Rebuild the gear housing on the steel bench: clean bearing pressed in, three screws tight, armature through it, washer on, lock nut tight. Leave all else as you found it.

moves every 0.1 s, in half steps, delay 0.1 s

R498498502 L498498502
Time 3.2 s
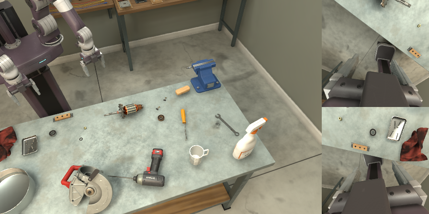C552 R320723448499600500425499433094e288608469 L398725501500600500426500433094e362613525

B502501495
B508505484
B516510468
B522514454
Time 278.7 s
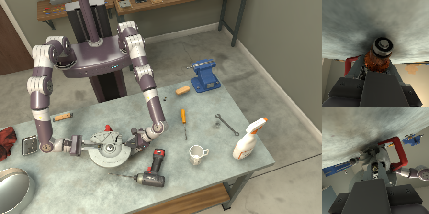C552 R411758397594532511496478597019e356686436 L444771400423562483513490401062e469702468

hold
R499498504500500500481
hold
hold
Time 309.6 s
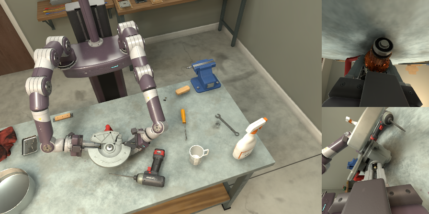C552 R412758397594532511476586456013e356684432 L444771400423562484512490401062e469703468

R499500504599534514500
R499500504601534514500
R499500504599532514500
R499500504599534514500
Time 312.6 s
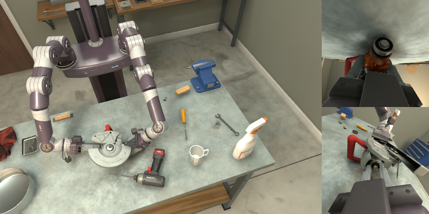C552 R411758397594532511532431435024e356686435 L444771400423562484513490401062e469703468

R500498502401468488500
R500500502401466488500
R502500502401466488500
R500498502401466486500
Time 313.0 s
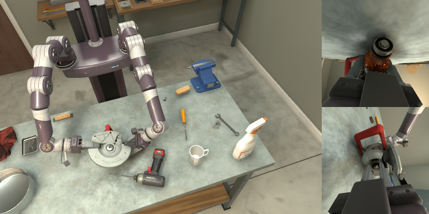C552 R411758397594533511533406499024e356686436 L444771400423562484513490401062e469703468

R500496502401466486500
R500498502401466488500
R500498502401466488500
R499498504401466486500
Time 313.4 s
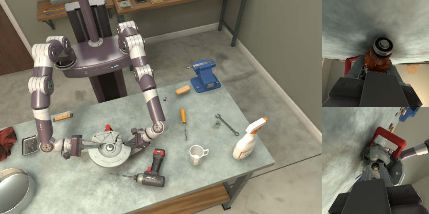C552 R411758397594533511515432572024e356688437 L444771400423562484513490401062e469703468

R500498502409470488495
R502498502443482492500
R506498503
R504500503498498500500
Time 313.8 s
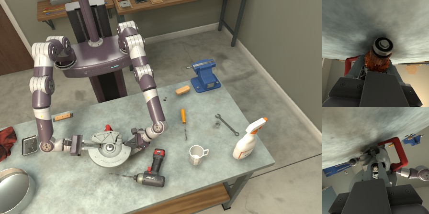C552 R411758397594532511496478598019e356689439 L444771400423562484513490401062e469703468

hold
hold
hold
R502498502500500500481
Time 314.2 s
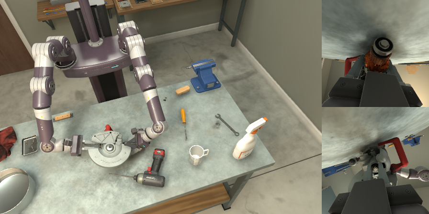C552 R411758397594532511496478597019e356690439 L444771400423562484513490401062e469703468

hold
hold
hold
R500498502522508502500
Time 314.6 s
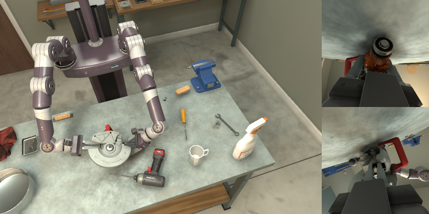C552 R411758397594532511496478597013e356690439 L444771400423562484513490401062e469703468

R500498502564522507500
R500498502591532512500
R500498502597534513500
R500498502599534514500
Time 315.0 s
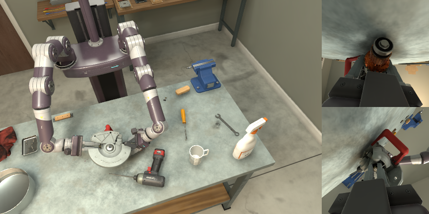C552 R411758397594532511514434574013e356689438 L444771400423562484513490401062e469703468

R500498502599534514500
R500500500599534514500
R500500500599534516500
R500500500599534516500
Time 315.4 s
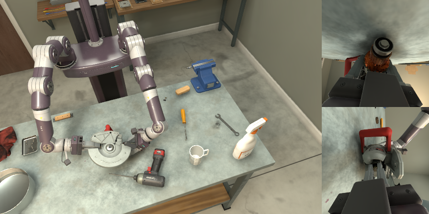C552 R411758398594531512531405504013e356687436 L444771400423562484513490401062e469703468

R500500500599534516500
R500502500601534514500
R500502502601534514500
R500502502601534516500
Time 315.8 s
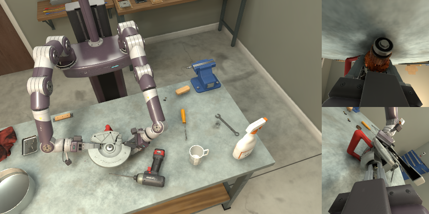C552 R411758397594531512530434431013e356686435 L444771400424562484513490401062e469703468

R500502502599534516500
R500502502601534516500
R500502502599534514500
R499502504599534514500
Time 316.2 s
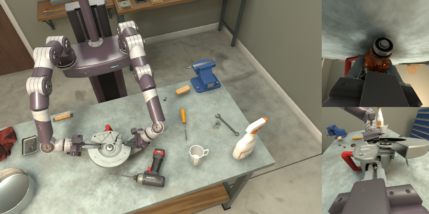C552 R411758397594532511507514401013e356685433 L444771400424562484512490401062e469702468

R499502504599532514500
R499502504601534514500
R499502504599534514500
R499502504599532514500
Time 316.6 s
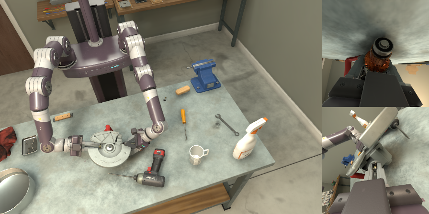C552 R411758397594532511481577439013e356684433 L444771400423562484512490401062e469703468

R499502506601532514500
R499502506601534514500
R499500506601534514500
R499500506599532514500
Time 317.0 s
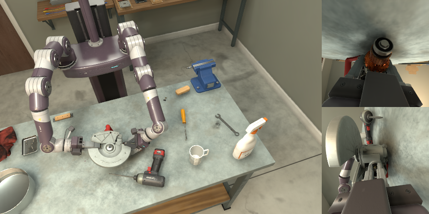C552 R411758397594532511467593515013e356684432 L444771400423562484512490401062e469703468

R499500506599532514500
R499500506577526512500
R499500504537512507500
R497498504510502502511
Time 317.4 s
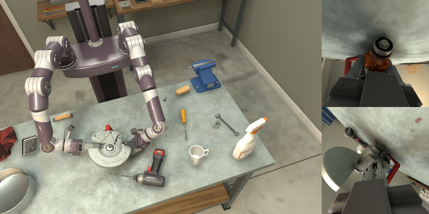C552 R411758397594532511469570564013e356683432 L444771400423562484512490401062e469703468

R495498503
hold
hold
hold
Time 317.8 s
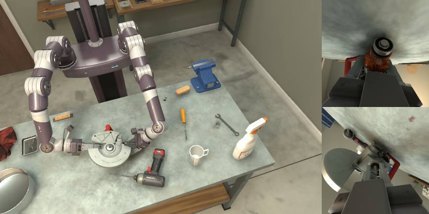C552 R411758397594532511468569566024e356683432 L444771400423562484512489401062e469703468

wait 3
R499498504460488495500
R499498504421474490500
R500498502406468489500
R502498500404468489500
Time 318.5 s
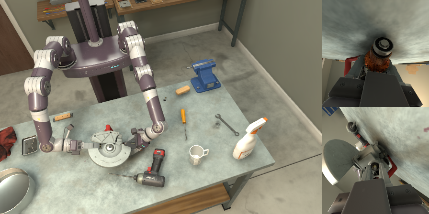C552 R410758397594532511466585540024e356683432 L444771400423562484512489401062e469703468

R502498502407468487500
R501498504406468489500
R500498502406468489500
R500496502406468489500
